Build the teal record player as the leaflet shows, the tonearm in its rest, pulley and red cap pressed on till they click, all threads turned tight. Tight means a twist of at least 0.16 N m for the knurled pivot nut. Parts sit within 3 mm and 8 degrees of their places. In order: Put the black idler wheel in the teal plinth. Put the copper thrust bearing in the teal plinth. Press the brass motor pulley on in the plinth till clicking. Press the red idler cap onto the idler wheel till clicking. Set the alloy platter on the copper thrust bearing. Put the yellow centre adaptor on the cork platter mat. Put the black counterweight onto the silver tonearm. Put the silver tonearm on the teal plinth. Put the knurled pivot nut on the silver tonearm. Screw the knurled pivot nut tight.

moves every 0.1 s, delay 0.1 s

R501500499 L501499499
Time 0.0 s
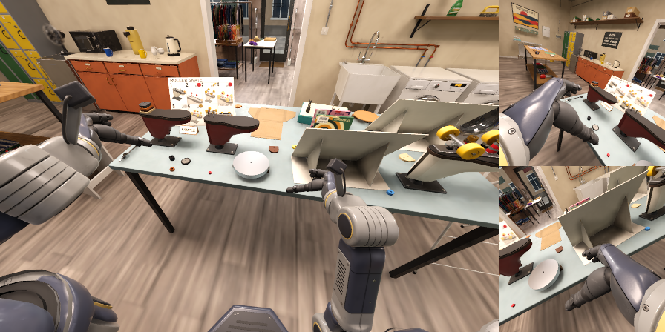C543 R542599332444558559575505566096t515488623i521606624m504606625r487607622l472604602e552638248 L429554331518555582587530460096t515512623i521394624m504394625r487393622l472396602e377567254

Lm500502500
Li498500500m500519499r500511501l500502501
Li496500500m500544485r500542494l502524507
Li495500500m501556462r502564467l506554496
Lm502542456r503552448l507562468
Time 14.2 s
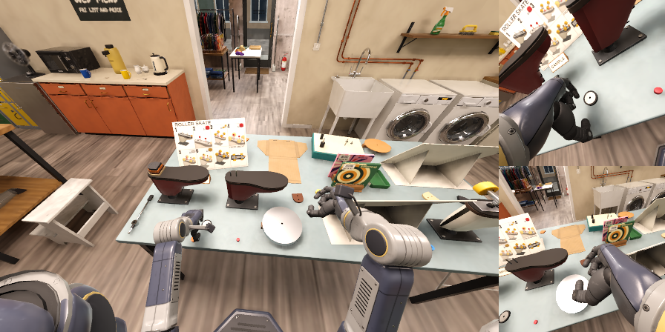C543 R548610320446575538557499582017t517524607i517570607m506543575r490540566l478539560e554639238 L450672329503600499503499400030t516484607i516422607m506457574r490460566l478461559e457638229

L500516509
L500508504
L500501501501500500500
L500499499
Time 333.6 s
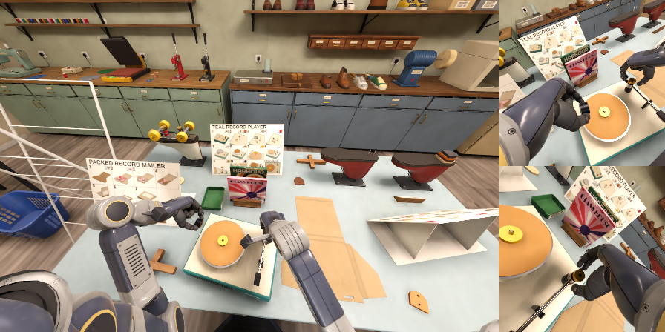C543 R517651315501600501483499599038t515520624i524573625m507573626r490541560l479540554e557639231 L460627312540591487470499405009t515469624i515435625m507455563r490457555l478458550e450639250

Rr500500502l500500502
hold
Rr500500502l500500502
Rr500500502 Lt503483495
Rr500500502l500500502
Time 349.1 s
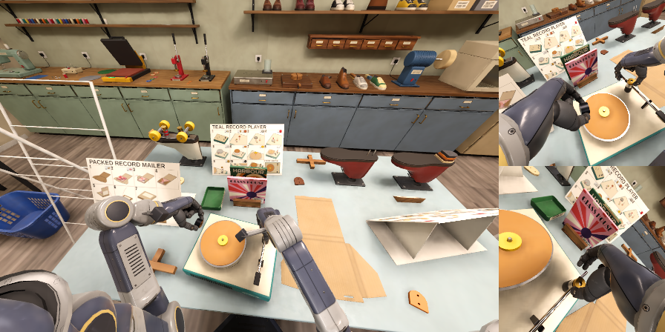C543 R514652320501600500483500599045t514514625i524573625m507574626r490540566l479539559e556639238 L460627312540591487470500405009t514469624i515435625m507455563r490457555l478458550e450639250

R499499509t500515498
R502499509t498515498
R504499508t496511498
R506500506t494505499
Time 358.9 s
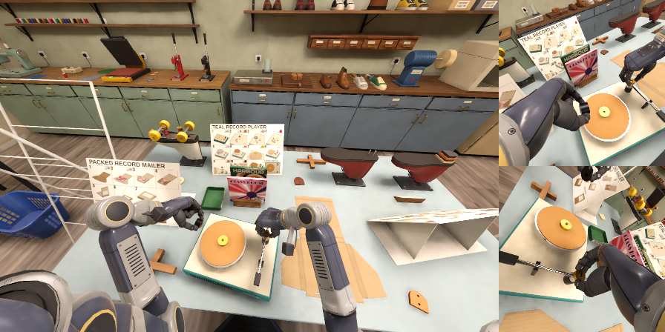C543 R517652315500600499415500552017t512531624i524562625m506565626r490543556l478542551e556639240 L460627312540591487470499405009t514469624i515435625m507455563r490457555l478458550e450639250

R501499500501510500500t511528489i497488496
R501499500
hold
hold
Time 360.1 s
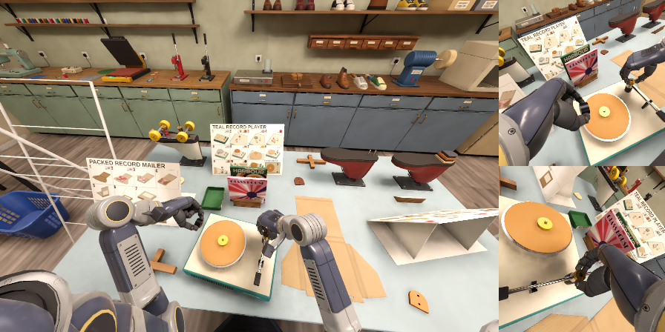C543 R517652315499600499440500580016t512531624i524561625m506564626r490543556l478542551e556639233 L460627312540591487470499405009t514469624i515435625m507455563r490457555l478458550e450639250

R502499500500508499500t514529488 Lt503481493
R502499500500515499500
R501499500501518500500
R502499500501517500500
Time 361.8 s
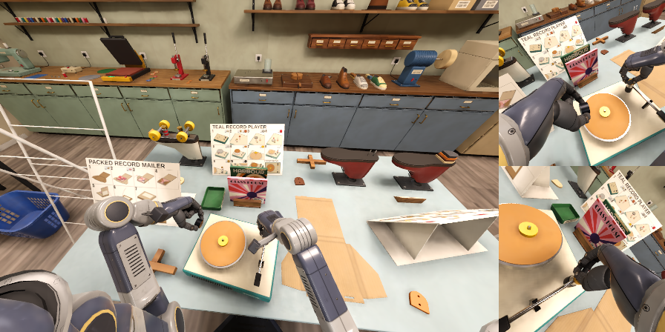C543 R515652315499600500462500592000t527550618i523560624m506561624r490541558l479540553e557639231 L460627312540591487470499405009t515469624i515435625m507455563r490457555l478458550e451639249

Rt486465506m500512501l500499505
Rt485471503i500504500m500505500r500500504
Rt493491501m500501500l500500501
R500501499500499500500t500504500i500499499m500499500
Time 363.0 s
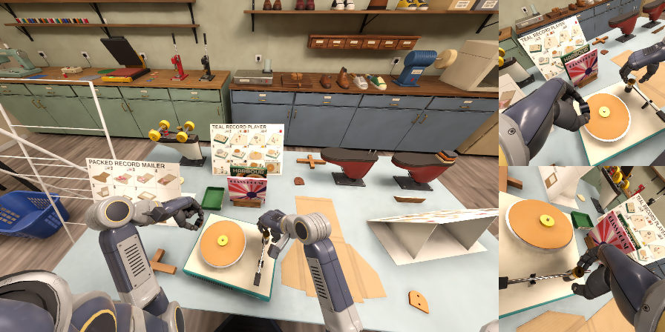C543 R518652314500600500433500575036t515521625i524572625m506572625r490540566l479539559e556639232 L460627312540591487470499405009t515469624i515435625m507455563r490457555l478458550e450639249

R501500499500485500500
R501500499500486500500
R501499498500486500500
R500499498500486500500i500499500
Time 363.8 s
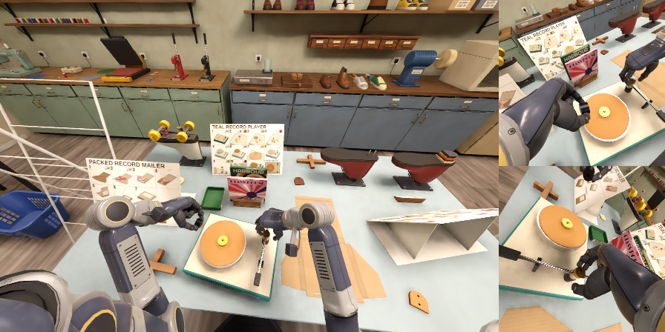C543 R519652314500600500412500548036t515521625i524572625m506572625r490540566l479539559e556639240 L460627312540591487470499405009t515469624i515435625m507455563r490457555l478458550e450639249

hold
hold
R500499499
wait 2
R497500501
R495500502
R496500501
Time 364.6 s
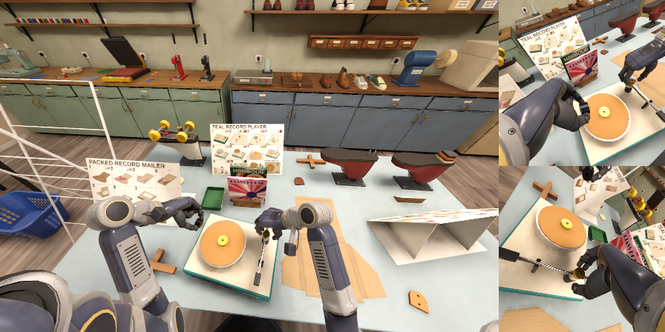C543 R518652315500600500412500548036t515521625i524572625m506572625r490540566l479539559e556639240 L460627312540591487470499405009t515469624i515435625m507455563r490457555l478458550e450639250

hold
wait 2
Rt500507499i500496500m500495500
hold
Ri500496500
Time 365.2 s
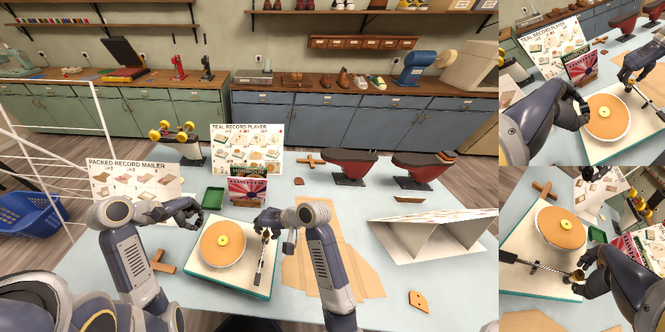C543 R517652315500600500412500548030t515524625i524570625m506570625r490540566l479539559e556639241 L460627312540591487470499405009t515469624i515435625m507455563r490457555l478458550e450639249

Rt500504500i500496500m500495500
Rt500499500i500496500
Rt500498500i500496500m500495500
Ri500495500m500495500
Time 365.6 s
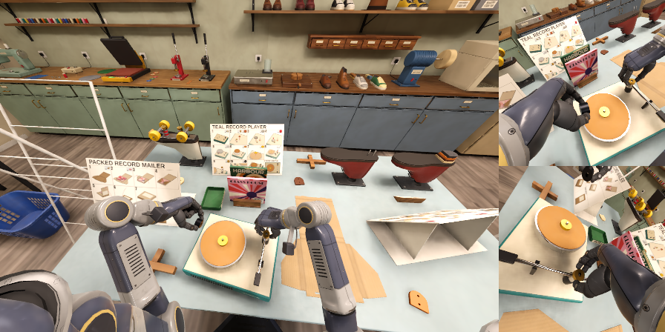C543 R517652315500600500412500548023t515527624i524565625m506565625r490540566l479539559e556639241 L460627312540591487470499405009t515469624i515435625m507455563r490457555l478458550e450639249

Ri500495500m500501500
Rt500504499i499498499m500498499
Rt501516496i499494498m500493497r500500498l500501498
Rt502521494i498492497m500490496r500500497l501500497
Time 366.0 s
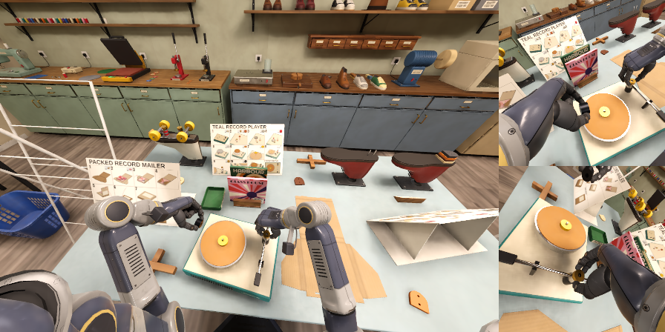C543 R517652315500600500412500548021t515526624i524563625m506563625r490540566l479539559e556639241 L460627312540591487470499405009t515469624i515435625m507455563r490457555l478458550e450639249

Ri499491497l501501497
Ri498490497m499490496r500500497l501501497
Rt501517495r500500497
Rl500500498
Rr500500497l500500498
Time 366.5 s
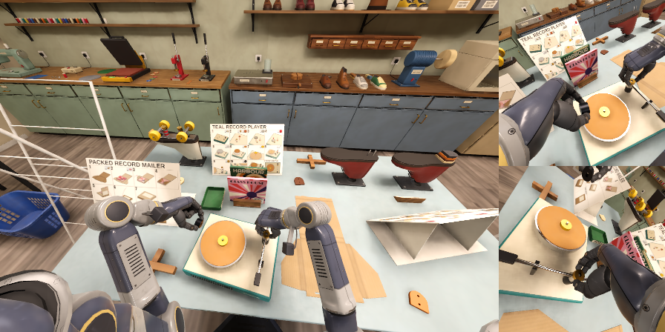C543 R517652315500600500412500548018t516529624i524562625m506562625r490540561l479540555e556639241 L460627312540591487470499405009t515469624i515435625m507455563r490457555l478458550e450639249

hold
R501500499500503500500t501518495r500501497l500501498
R501499499500510500500
R501499499501515500500t501519494m500490496l500501498
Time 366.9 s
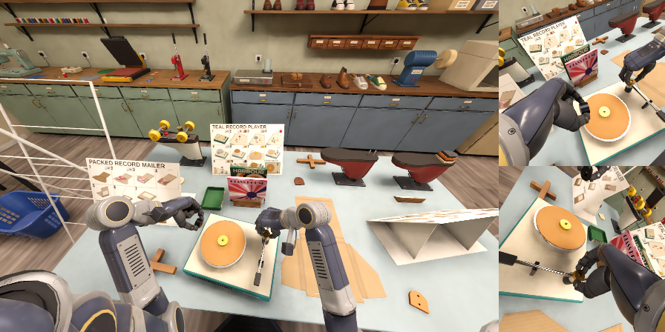C543 R517652315500600500416500554018t514529624i523562625m506563625r490541558l479541552e556639239 L460627312540591487470499405009t515469624i515435625m507455563r490457555l478458550e450639249

R501500499501516500500t502518495r500501498
R501499500500513500500t504521493i499490496m500488495l500501499
Rt505523492i498489496m499486494r499501499
Rt507526491i498489496m499485493r499502499
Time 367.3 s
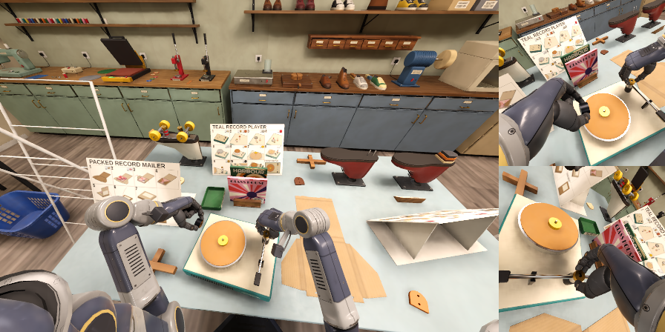C543 R517652315500600500426500568018t512529624i524560625m507563625r490542556l478542551e556639236 L460627312540591487470500405009t515469624i515435625m507455563r490457555l478458550e450639250

hold
Rr500501500
Rt504513496i499494498m499492497 L504500500500502500500
Rt499500500i499500500m499500500r500499500 L510501502499506501500
R502494499t500498500i500502500m500501500 L518503504499511502500
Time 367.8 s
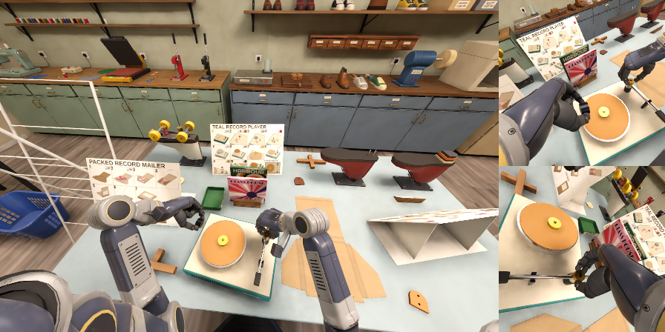C543 R517652315500600500426500568019t512528624i524561625m506563625r490543556l478542551e556639236 L461627313539591485466499406009t515469624i515435625m507455563r490457555l478458550e450638251

R502484499t500497500i500503500m500503500 L524505506498515502500
R503476499500502500500t500497500i500503500m500503500 L528505507498517503500
R506472498500504501500t501493500i500508500m500508500r500499502l500499501 L529505507498517503500
R511475496499508503500t502494500i500509500m500507500r500497503l501498505 L528505507498518502500
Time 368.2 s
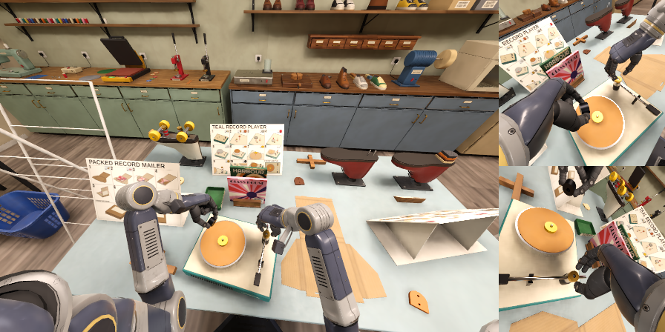C543 R518643315500600500429500570027t512525624i524566625m506568626r490542556l478542551e556639240 L472630315530591473444494417009t515469624i515435625m507455563r490457555l478458550e450637257

R517484494498513505500t503496500r500499506l500499503 L528505507498518502500
R521491493498516506500m500502500r500499504l501499506 L528505507498517503500
R522493493498516507500r500500503l500499504 L529505507498517503500
R522492493499516507500r500500502 L529506507498518502500
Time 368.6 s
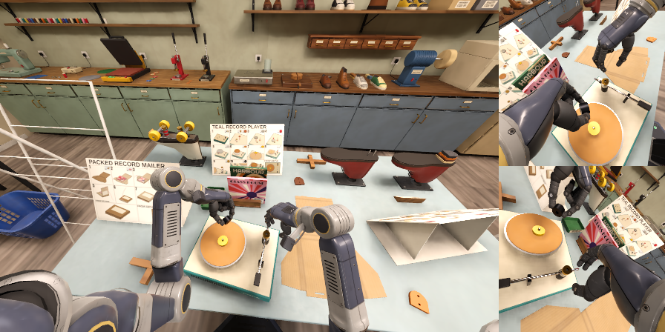C543 R526638313490600498446496584037t514521624i524573625m506573625r490540562l478540557e556639237 L484632319518591462424488436009t515469624i515435625m507455563r490457555l478458550e451634267

R522492493499516506500r500500502l500499502 L529506507498518502500
R522493493498516506500r500500502 L528505507498517502500
R522493493498517506500r500500502l501500501 L528505507498517502500
R522493493498517506500r500500502 L529506506499518502500
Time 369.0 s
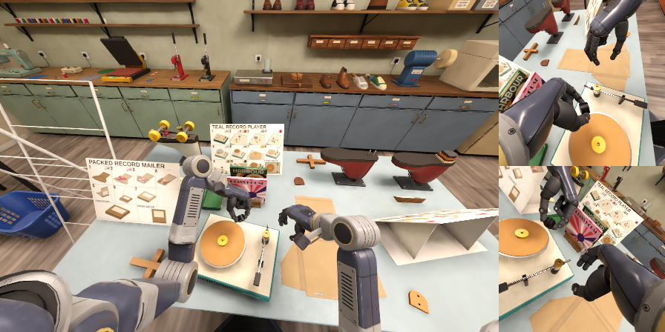C543 R535635310480598500469494595037t515520624i524573625m506573625r490540564l478539559e555639230 L496635322503590456410483459009t515469624i515435625m507455563r490457555l478458550e454630277

R522493493498516506500 L529506506499518502500
R521492493498516506500 L528505506498517502500
R521492493498516506500 L528505506498517502500
R522493493498517506500 L528506506498517502500
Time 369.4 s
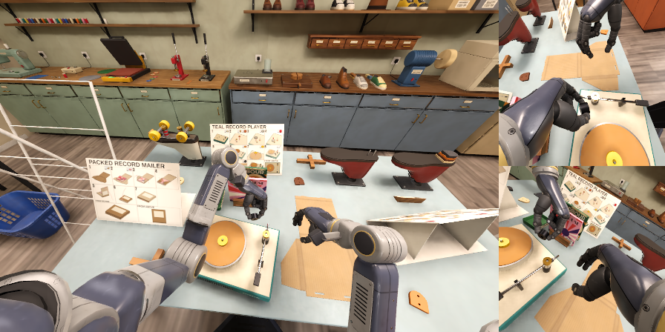C543 R545631308471596503494495600037t515520624i524573625m506573625r490540565l479539559e554639227 L508638325487588454403479486009t515469624i515435625m507455563r490457555l478458550e460623287

R521493493498517506500 L528506506498517502500
R521493493499516506500 L528506506498518502500
R520493493499515506500 L527506506499518502500
R517494493498513505500 L521511505499513502500
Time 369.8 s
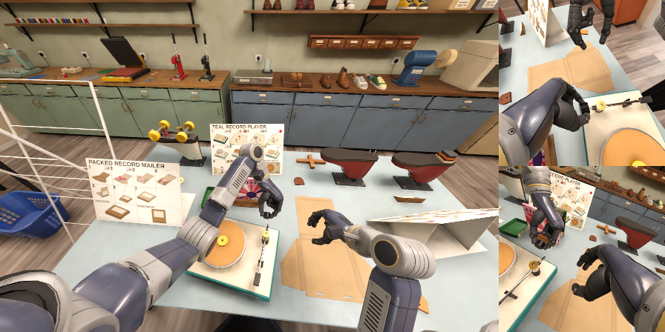C543 R554628305463593509520498598037t515520624i524573625m506573625r490540565l479539559e552638225 L520641329472586457404475513009t515469624i515435625m507455563r490457555l478458550e469612296

R512495495499509503500 L510519504500507501500
R506497497500505501500 L501524503500503500500t500483495i503519494
L496525503
R499499499499501500500 L495523502
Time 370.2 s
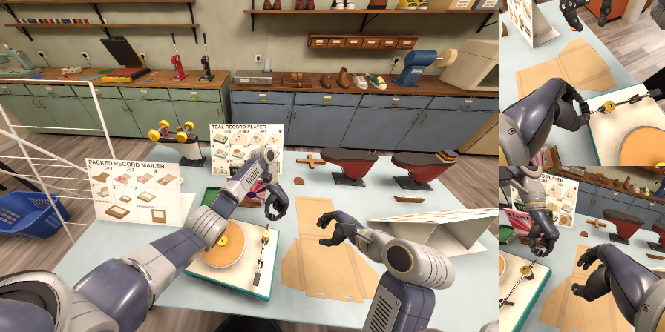C543 R557627304462592512529500596037t515520624i524573625m506573625r490540565l479539559e551638225 L522651331468585458406474521009t514470624i515435625m507455563r490457555l478458550e472608298

L496519501
R499500499500500500500 L497513500t503482494
hold
hold
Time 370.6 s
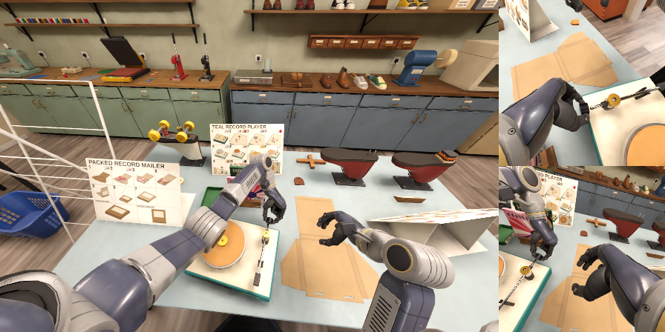C543 R557627304461592511529501596037t515520624i524573625m506573625r490540565l479539559e552638226 L521657331468585458406474520009t513470624i515435625m507455563r490457555l478458550e472609297

hold
hold
hold
R499499499 L499499499
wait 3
L498499498
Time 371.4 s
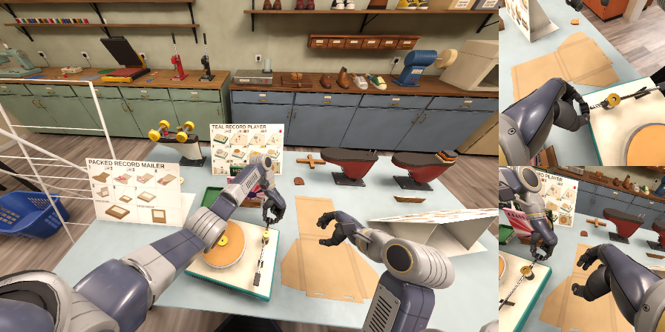C543 R557627304461592511529500596037t515520624i524573625m506573625r490540565l479539559e552638226 L521657331468585458405474520009t514469624i515435625m507455563r490457555l478458550e472609297

L497499496501501500500
L497498495
L497499494
L498499494
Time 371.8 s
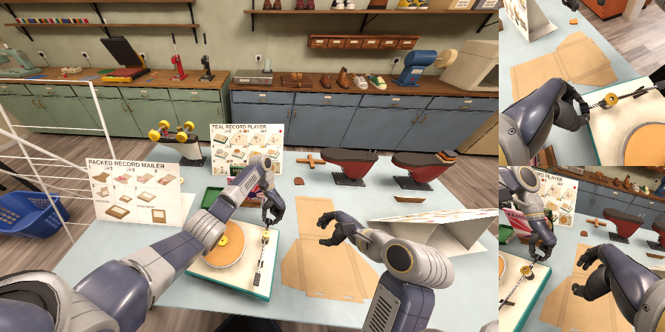C543 R557627304461592511529500596037t515520624i524573625m506573625r490540565l479539559e552638226 L520657330468585459406474521009t514469624i515435625m507455563r490457555l478458550e470611296

L498499495499500500500
L499499496
L499500497498499500500
L499500497498499500500
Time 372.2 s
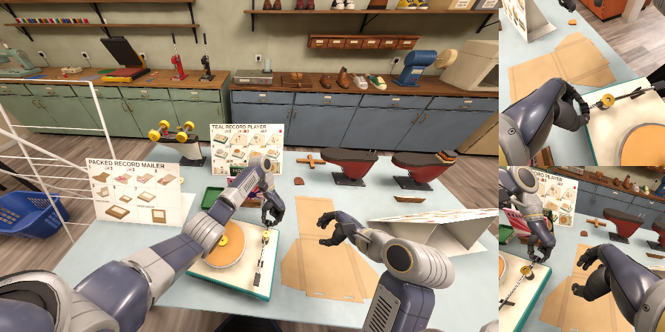C543 R557627304461592511529500596037t515520624i524573625m506573625r490540565l479539559e552638226 L520657328468585458406474521009t514469624i515435625m507455563r490457555l478458550e470612295

L499499498498500501500
L499499498498500501500
Lt504482495
L499499498499499500500
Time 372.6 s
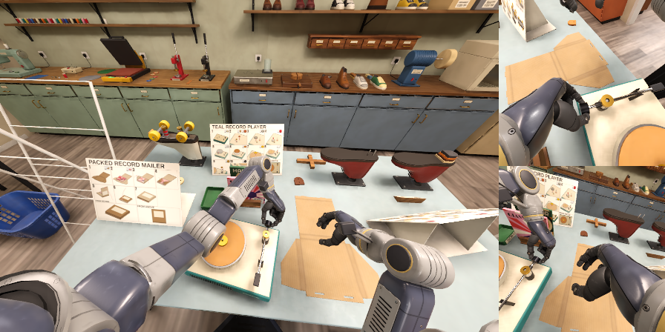C543 R557627304461592511529500596037t515520624i524573625m506573625r490540565l479539559e552638226 L520657328467583455406474521009t514469624i515435625m507455563r490457555l478458550e471611296

L499499498498499500500
L498500498
L499499498499500500500
L499499498498499500500
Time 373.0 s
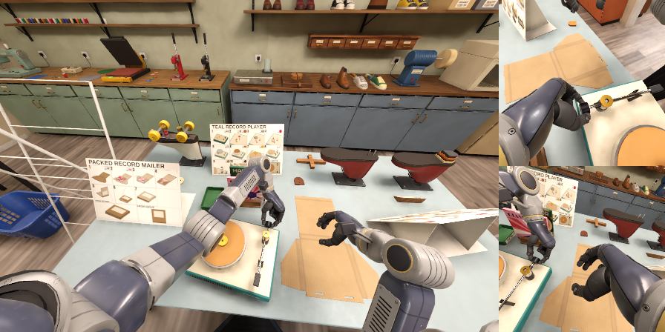C543 R557627304461592511529500596037t515520624i524573625m506573625r490540565l479539559e552638226 L520657327467582453406474521009t516469624i515435625m507455563r490457555l478458550e471611296

L499499498498499501500
L499499498
L499499498499500500500
L499499498498500500500
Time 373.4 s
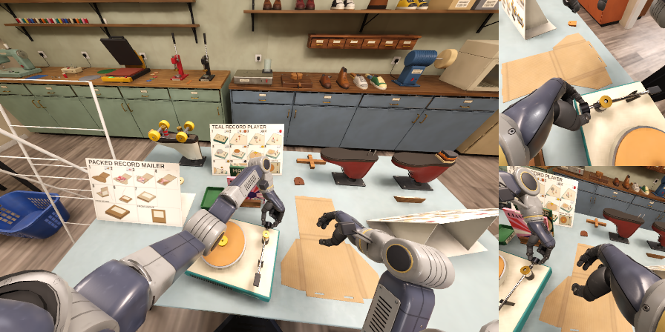C543 R557627304461592511529500596037t515520624i524573625m506573625r490540565l479539559e552638226 L519657327467581451406474520009t516469624i515435625m507455563r490457555l478458550e471610296

L499499498498499500500t501482494
L499500498498499500500
hold
L499499497499500500500
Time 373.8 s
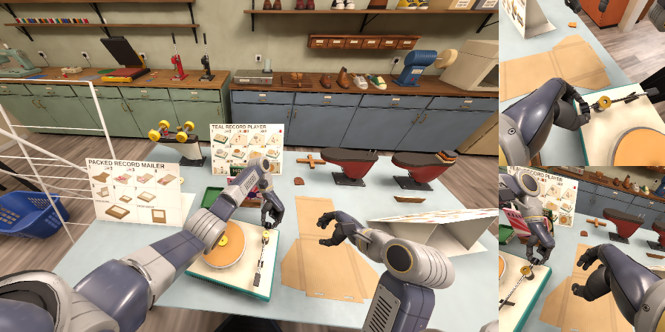C543 R557627304461592511529500596037t515520624i524573625m506573625r490540565l479539559e552638226 L519657327467579448406474520009t515469624i515435625m507455563r490457555l478458550e471610297

L498499496499500501500
L498500495
L498500494
L497499494
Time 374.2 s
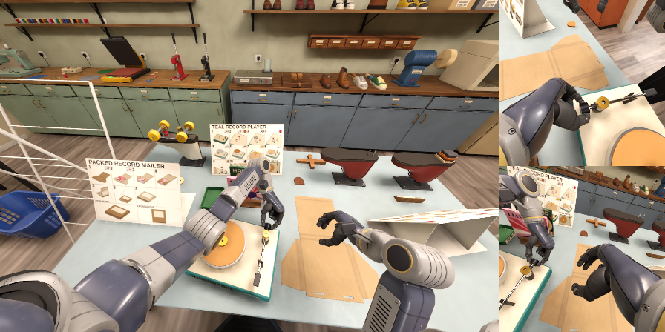C543 R557627304461592511529500596037t515520624i524573625m506573625r490540565l479539559e552638226 L519657325467578447406474521009t515469624i515435625m507455563r490457555l478458550e471611296

L497498494
L498499495
hold
L499499498499500500500
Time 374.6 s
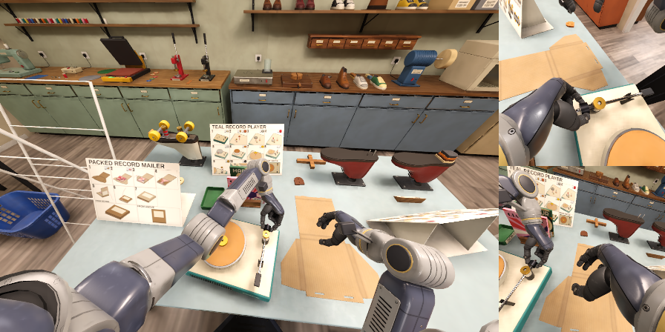C543 R557627304461592511529500596037t515520624i524573625m506573625r490540565l479539559e552638226 L518657323467578447406474521009t514469624i515435625m507455563r490457555l478458550e470613295

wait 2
Lt501491497i501510497
Lt501500500i500501500
Lt500501500i500498500
Lt500503500i500497500
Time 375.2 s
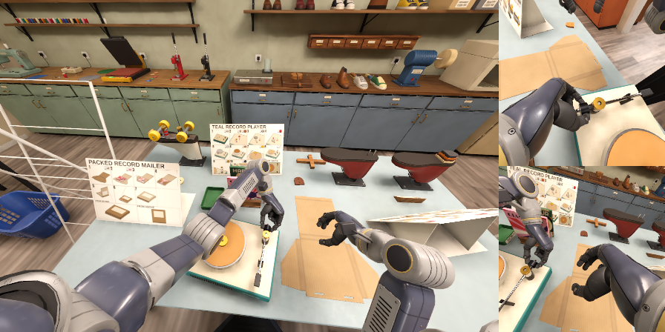C543 R557627304461592511529500596037t515520624i524573625m506573625r490540565l479539559e552638226 L518657323467578447406474521012t514471624i515433625m507455563r490457555l478458550e470613295

Lt500503500i500497500
Lt501509500i500493500m500501503r500501502l500501501
Li500495500m500501506r500502506l500502505
Lm500500507r500501504l500501504
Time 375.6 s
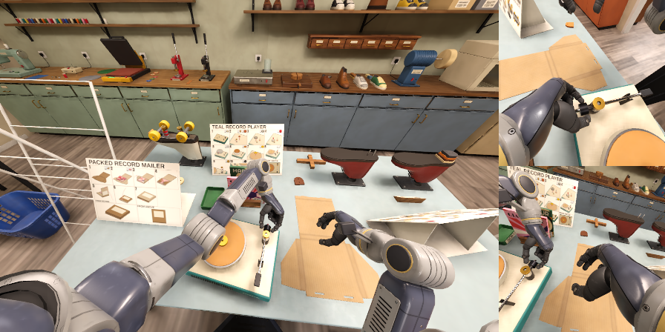C543 R557627304461592511529500596037t515520624i524573625m506573625r490540565l479539559e552638226 L518657323467578446406474521019t514476624i515428625m507456564r490458557l478459551e470613295

L500500499m500500506r500503504l501502504
Lm499500505r500501505l501501504
L500495499m499500504l501501504
L502487498
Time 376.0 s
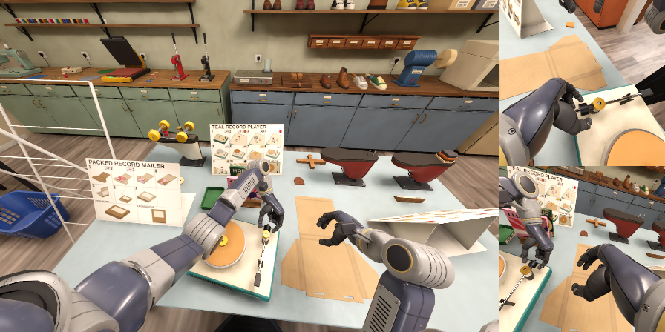C543 R557627304461592511529500596037t515520624i524573625m506573625r490540565l479539559e552638226 L519656323467578447406474521024t515480624i515426625m506457573r490460564l479461558e470612295

L504479497r500500502
L503474495l500500501
L500470492
L496465488e488501503
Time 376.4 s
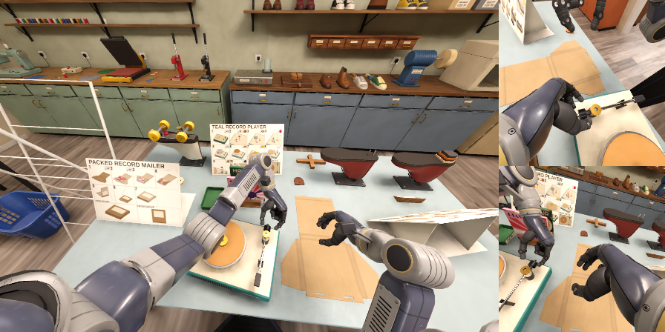C543 R557627304461592511529500596037t515520624i524573625m506573625r490540565l479539559e552638226 L520646321467578447406474521024t515480624i515426625m506456574r490460566l479461559e471613295

L488465483500499500500e468501510
L478470477e453501510
L471475472e450501506
L469478470e452500503
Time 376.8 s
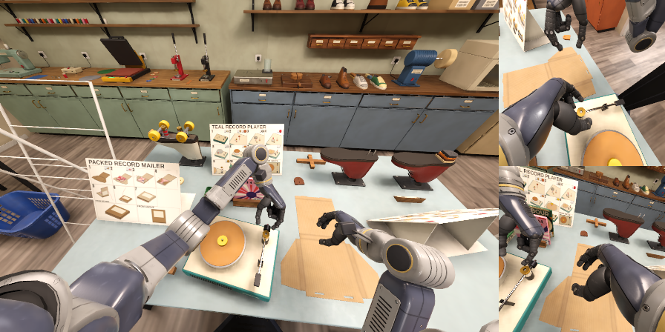C543 R557627304461592511529500596037t515520624i524573625m506573625r490540565l479539559e552638226 L512632312467579448406474520024t515480624i515426625m506456574r490460566l479461559e453613298

L470479471e457499501
L471480473e462497499
L476483477499500500500e470496498
L483487483e479496498
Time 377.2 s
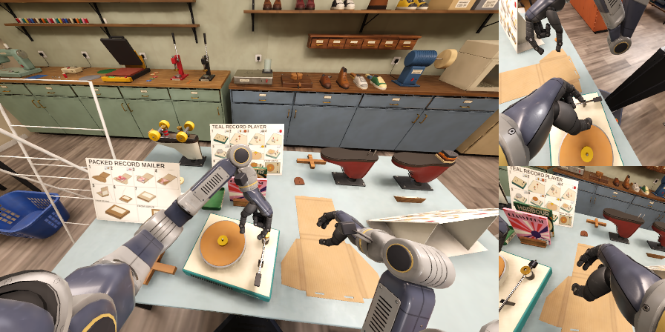C543 R557627304461592511529500596037t515520624i524573625m506573625r490540565l479539559e552639226 L501625302467578447406474520024t515480624i515426625m506456574r490460566l479461559e440613297

L490492490e488497499
L495497496
hold
L500500499
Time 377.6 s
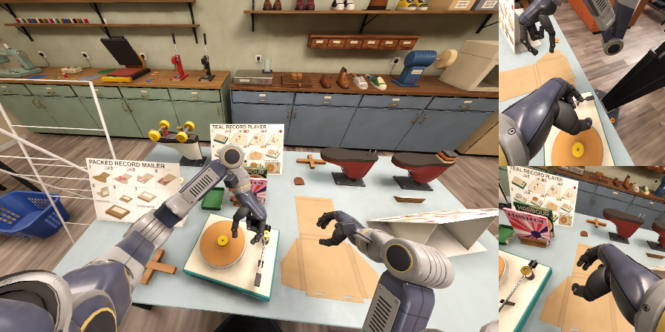C543 R557627305462592511529500596037t515520624i524573625m506573625r490540565l479539559e552639226 L498622299467578447406474520024t515480624i515426625m506456574r490460566l479461559e434612297

hold
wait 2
L501500499
hold
hold
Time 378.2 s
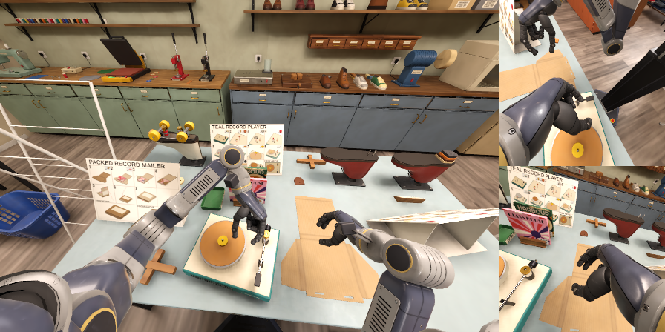C543 R557627304462592511529500596037t515520624i524573625m506573625r490540565l479539559e552638226 L498622298467578447406474520024t515480624i515426625m506456574r490460566l479461559e434612297

hold
hold
hold
hold
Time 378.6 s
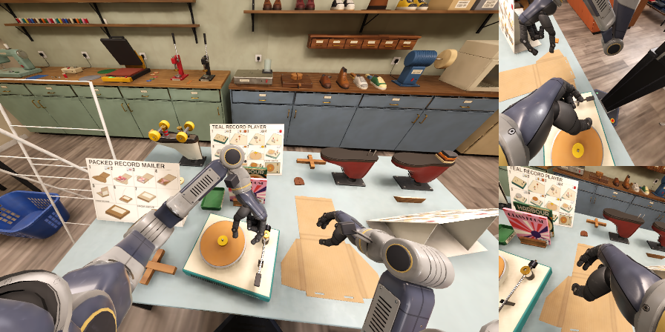C543 R557627304462592511529500596037t515520624i524573625m506573625r490540565l479539559e552638226 L498622299467578447406474520024t515480624i515426625m506456574r490460566l479461559e434612297

hold
hold
hold
hold
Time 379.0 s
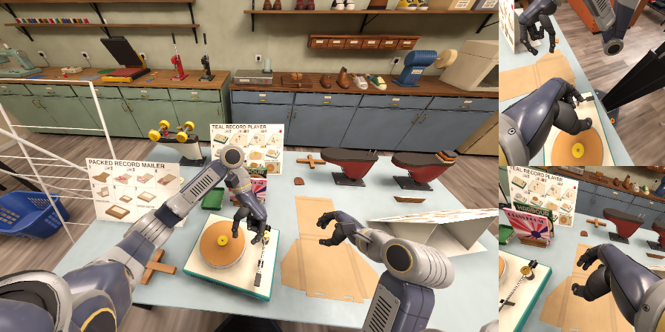C543 R557627304462592511529500596037t515520624i524573625m506573625r490540565l479539559e552638226 L498622299467578447406474520024t515480624i515426625m506456574r490460566l479461559e434612297

done
